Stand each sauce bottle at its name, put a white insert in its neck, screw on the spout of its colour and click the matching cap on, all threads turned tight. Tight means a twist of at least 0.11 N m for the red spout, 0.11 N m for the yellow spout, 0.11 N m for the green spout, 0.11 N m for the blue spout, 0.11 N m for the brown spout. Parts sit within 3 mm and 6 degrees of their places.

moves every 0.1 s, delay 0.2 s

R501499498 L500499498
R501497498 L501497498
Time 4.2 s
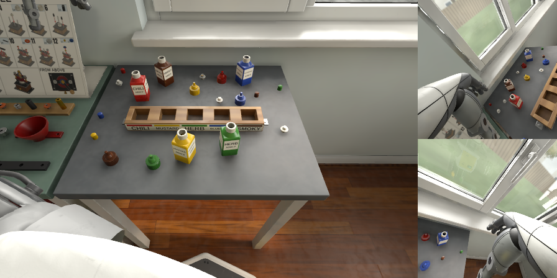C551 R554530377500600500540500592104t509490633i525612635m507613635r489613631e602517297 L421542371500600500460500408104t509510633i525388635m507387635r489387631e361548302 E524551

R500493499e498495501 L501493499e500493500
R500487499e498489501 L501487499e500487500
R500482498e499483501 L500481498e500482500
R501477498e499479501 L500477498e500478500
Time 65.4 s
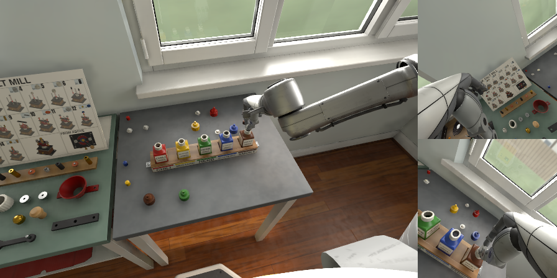C551 R534631372500600500478500598001t516538634i517563635m507548572r489545564e617539326 L352542297500600500522500403104t509510633i525388635m507387635r489387631e346549205 E487551

R501512499
R501514499
R502515499
R502516499
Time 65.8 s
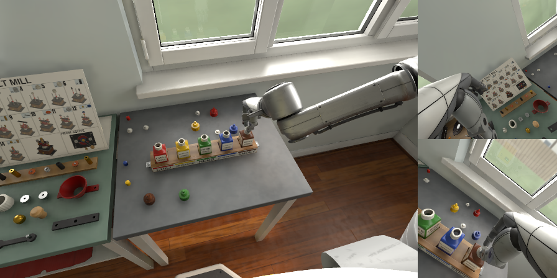C551 R534632373500600501478499598001t516537634i517561634m507547572r489545564e616541328 L352543297500600500522500403104t509510633i525388635m507387635r489387631e346549206 E487551

R502518499
R502518499
hold
hold
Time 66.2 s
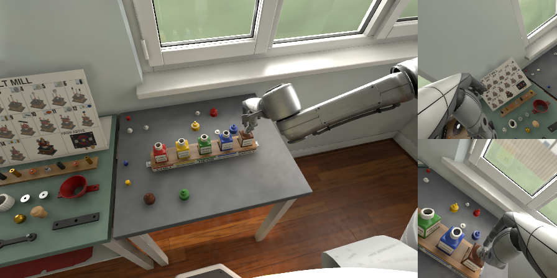C551 R534633374499600501478499597002t516536634i518560634m507547572r489545564e616541328 L352543297500600500522500403104t509510633i525388635m507387635r489387631e346549207 E487551

R502513498t500505499i500499500m500500501
R502508498t500502500i500503501m500500502r500499503e497501502
R502504498t499498500i499507501r500499506
R502498498t500497501m500497505r500498507
R502485499t499494501i498510502m500498505r500499505
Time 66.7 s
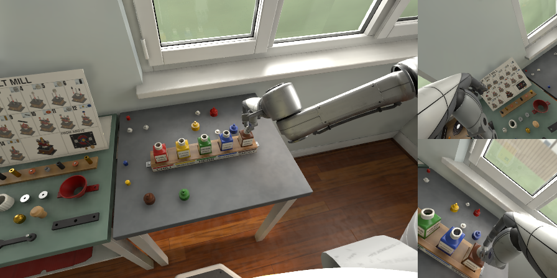C551 R534632373500600500478500598002t516536634i518561634m507547573r489544567e616540328 L352542297500600500522500403104t509510633i525388635m507387635r489387631e346548206 E487551

R498474501t499494501i499508502
R485485509t499497500i499503501m500501502
R470506518e468506525
R461524526i500499499m500501502
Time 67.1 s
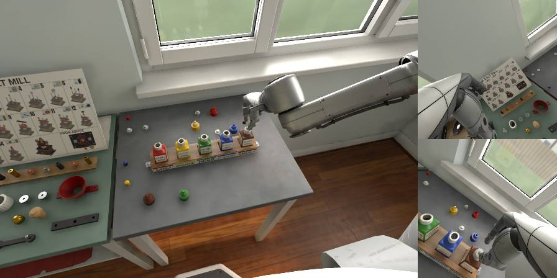C551 R532626374499600500478500598012t515530635i516571636m507546578r489543571e615536327 L352542297500600500522500403104t509510633i525388635m507387635r489387631e345548206 E487551

R460531528t500501500
R461534526
R465533522
R477532514e469528513
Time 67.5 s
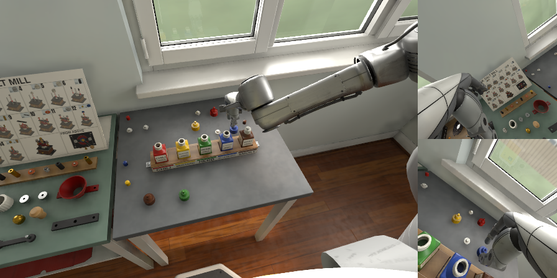C551 R516638385500600499478501597011t515531634i516570635m507546580r489543571e598545339 L352542297500600500522500403104t509510633i525388635m507387635r489387631e346548205 E487551

R489530506e480523507
R498519502e492515502
hold
hold
